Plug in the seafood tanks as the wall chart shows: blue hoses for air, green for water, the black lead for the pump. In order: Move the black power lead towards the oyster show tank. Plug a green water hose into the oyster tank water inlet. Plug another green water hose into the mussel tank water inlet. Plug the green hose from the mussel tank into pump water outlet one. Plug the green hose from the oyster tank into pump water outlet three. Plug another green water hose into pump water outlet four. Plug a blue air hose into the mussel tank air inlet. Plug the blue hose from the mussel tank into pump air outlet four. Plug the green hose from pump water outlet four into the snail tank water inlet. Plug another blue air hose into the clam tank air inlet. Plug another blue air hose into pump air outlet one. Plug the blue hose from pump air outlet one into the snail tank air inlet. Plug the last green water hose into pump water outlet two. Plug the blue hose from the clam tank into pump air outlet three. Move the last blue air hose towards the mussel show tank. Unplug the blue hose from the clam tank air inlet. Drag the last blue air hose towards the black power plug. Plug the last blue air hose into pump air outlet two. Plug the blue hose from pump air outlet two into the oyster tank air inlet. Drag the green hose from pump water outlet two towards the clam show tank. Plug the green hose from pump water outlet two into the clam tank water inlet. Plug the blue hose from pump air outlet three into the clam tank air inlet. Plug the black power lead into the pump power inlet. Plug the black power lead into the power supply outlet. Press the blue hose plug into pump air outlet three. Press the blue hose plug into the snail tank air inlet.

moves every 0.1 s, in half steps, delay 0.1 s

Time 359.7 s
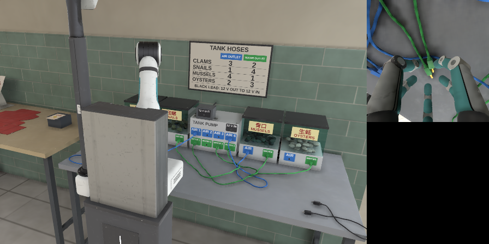C520 R464679611500600500595500468051t500467647i532490647m520527647r481527647l468490647e467537546

R537520453500516500500
R528526466500510500500
R517528480500506500500
R509524489
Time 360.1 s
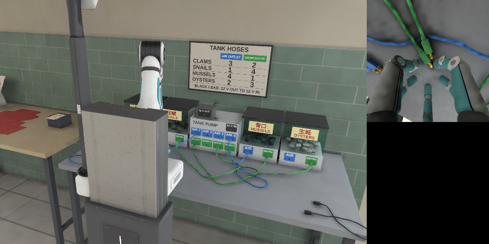C520 R470683603500600500591500459051t500467647i531490647m520527647r481527647l468490647e470536545

R502514494
R496506489
R490500481
R486500473
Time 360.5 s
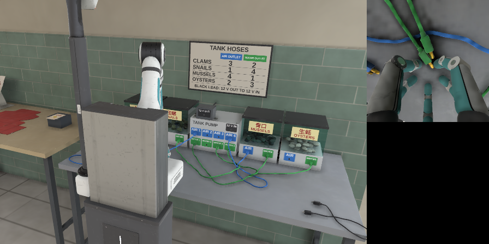C520 R471687601500600500591500458050t500467647i531490647m520527647r481527647l469490647e471538547

R483500467
R483500470r499500500
R488500477
R499500492
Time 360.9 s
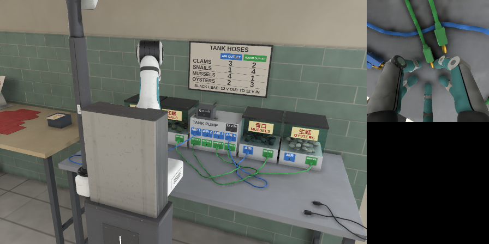C520 R467687595500600500591500458050t500467647i531490647m520527647r481526647l469490647e469536544

R506500502r499500500
R506500505l499500500
hold
hold
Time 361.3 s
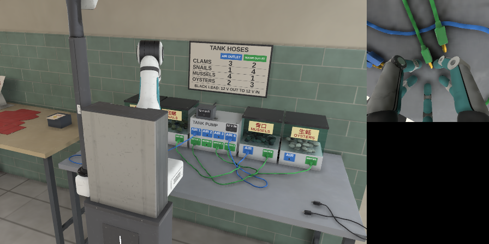C520 R468687595500600500591500458050t500467647i531490647m520527647r480526647l468490647e469536544

Ri501500500m500499500
R503500500t500502500i499501500m499499500r501499500l501500500
R506500505500498500500t500503499i497501499m498497499r503498499l503501499
R508500509500496500500t500508497i489504496m494491496r507491496l511503496
R500500513t500513495i482506492m489485492r512485492l519506492
R487498515t500514494i480507490m488483490r512483490l520507490
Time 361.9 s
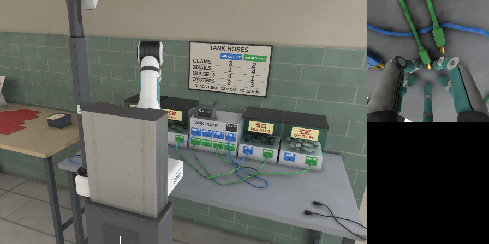C520 R468687597500600500591500459042t500470645i527491645m517524645r483523645l472491645e469536545

R475498521t500494503i508497504m504506504r495507504l493498504
R468498526t500487505i516494507
R464498527t500486506i518494508l485495507
R465498526t500495502
